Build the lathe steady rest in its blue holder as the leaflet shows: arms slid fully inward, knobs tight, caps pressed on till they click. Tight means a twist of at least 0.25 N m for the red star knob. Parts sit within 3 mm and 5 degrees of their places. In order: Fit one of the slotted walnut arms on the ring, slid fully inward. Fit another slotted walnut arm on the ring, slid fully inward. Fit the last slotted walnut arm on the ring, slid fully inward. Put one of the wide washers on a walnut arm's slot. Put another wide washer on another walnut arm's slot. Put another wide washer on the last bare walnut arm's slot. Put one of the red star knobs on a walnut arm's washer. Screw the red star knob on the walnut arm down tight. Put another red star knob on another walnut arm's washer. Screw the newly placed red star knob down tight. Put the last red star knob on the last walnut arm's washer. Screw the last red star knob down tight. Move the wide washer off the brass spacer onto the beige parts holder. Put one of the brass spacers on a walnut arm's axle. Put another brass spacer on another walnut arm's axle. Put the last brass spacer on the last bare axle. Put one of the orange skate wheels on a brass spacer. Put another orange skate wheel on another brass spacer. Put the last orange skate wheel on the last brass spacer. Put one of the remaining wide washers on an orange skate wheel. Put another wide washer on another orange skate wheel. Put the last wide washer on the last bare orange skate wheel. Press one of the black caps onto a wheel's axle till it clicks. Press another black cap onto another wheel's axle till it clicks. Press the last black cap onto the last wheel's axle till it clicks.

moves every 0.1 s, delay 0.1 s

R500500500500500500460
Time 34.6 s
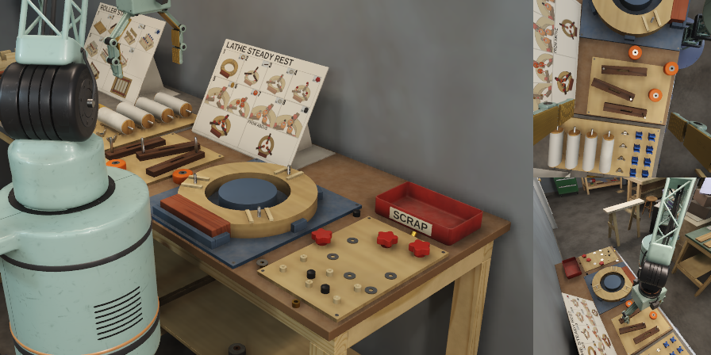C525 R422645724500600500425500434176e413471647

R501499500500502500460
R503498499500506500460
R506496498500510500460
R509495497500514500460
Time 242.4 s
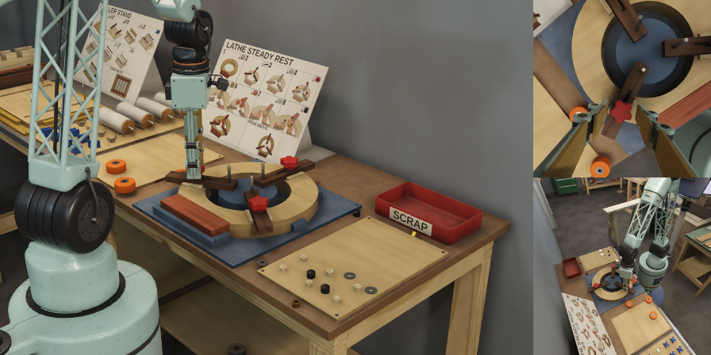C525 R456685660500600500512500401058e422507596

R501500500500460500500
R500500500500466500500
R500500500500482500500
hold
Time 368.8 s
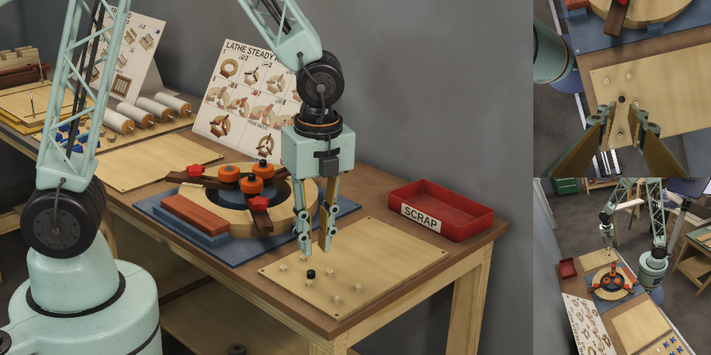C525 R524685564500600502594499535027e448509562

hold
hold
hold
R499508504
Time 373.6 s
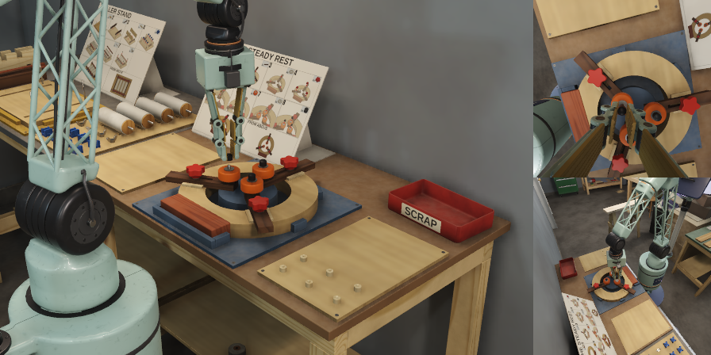C525 R477673654501600498594500535017e424506588

hold
hold
hold
R501502500
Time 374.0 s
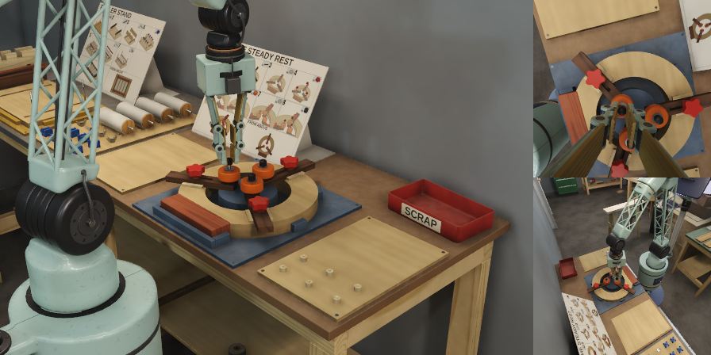C525 R477675653500600500594500535017e425506589

R501505500
R500506500
R500505500
R500503500
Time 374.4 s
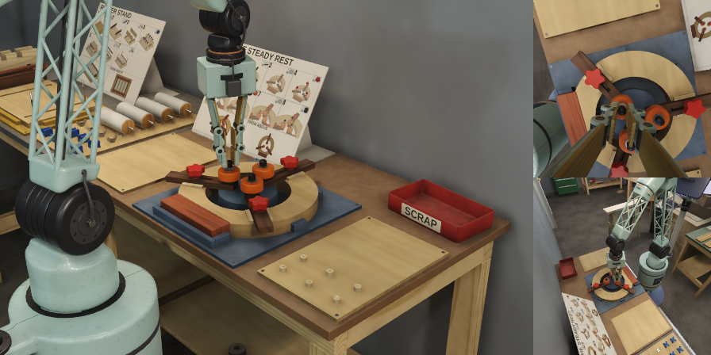C525 R477677653500600500594500535017e427507591

hold
hold
R500503500
R500505500
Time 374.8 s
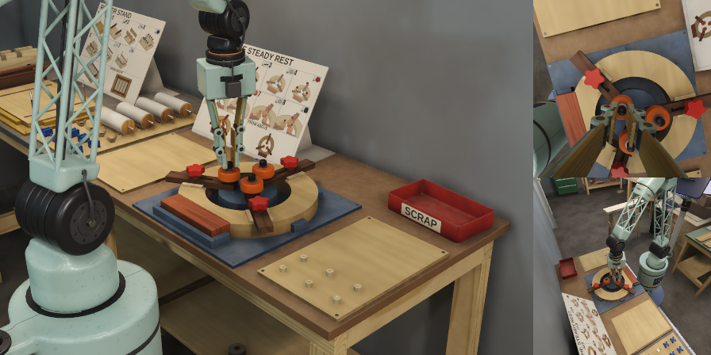C525 R477678653500600500594500535017e427507591

R500506500
R500507500
R500508500
hold
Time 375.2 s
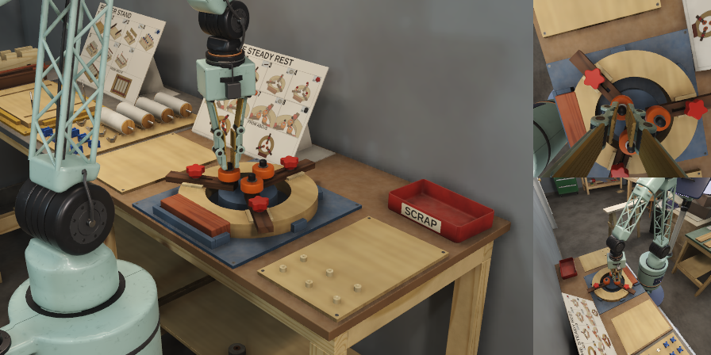C525 R477678653500600500594500535017e427507591

hold
hold
R501505500
R501502500
R500500500
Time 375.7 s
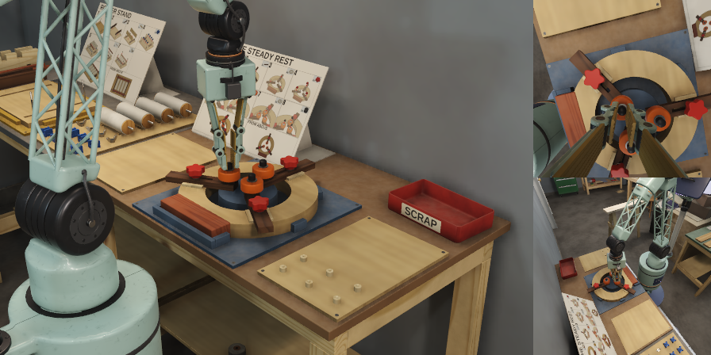C525 R477678653500600500594500535016e427507591

R500498500
R500497500
hold
hold
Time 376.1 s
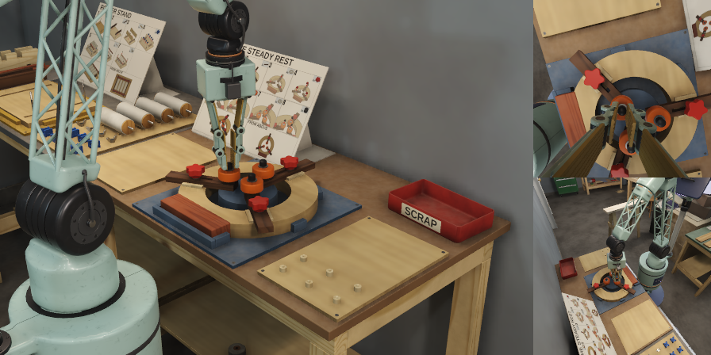C525 R477678653500600500594500535016e427507591

R501497500499500500510
hold
R500497500500500500500
hold
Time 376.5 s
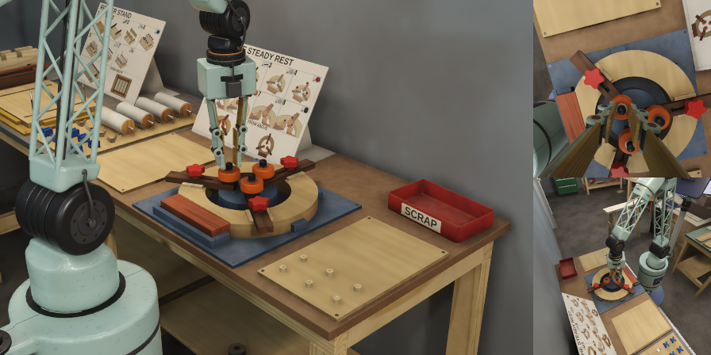C525 R477678653500600499594500535027e427507591

R500495500500500500540
R500485500500500500540
R500471500500500500540
R500458500500500500530
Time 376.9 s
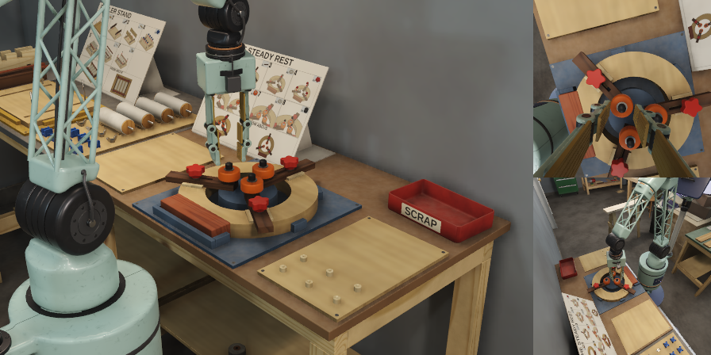C525 R477671654501600500594500535064e423505586

R500450500
R500449500
R500457500
R500470500
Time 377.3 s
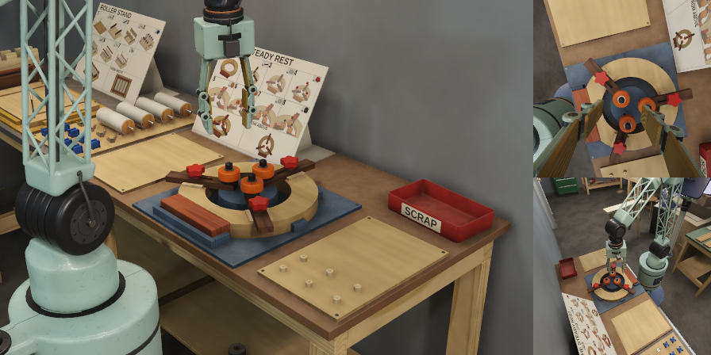C525 R477652654501600500594499535080e415503577

R500483500
R500494500
hold
hold
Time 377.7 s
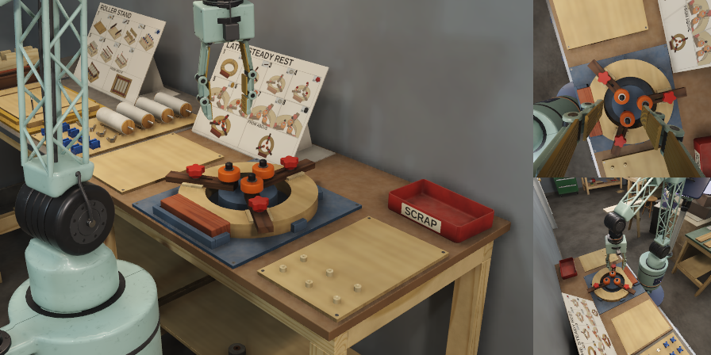C525 R477645653501600500594499535080e412503573

R500500500
hold
hold
hold
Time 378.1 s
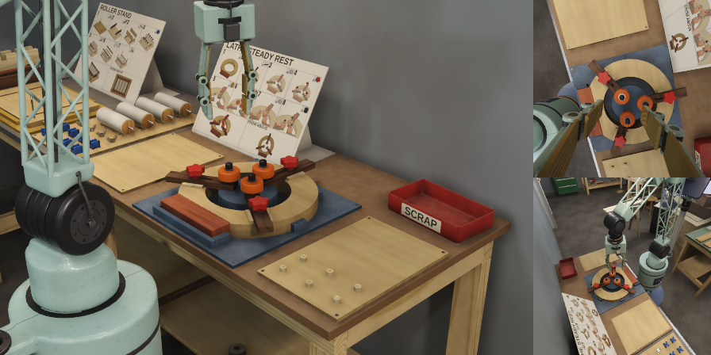C525 R477645653500600499594500535080e413503573

hold
hold
hold
hold
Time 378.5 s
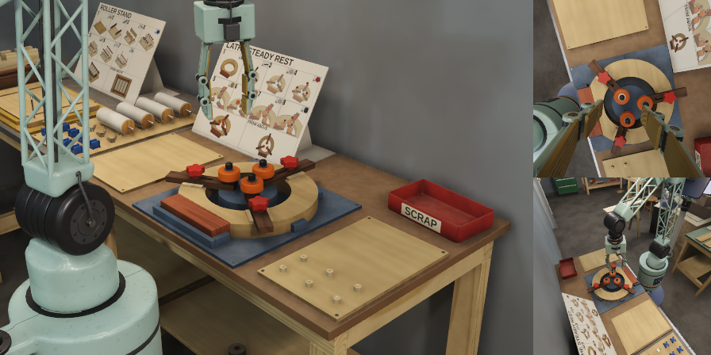C525 R477645653500600499594500535080e413503573

done
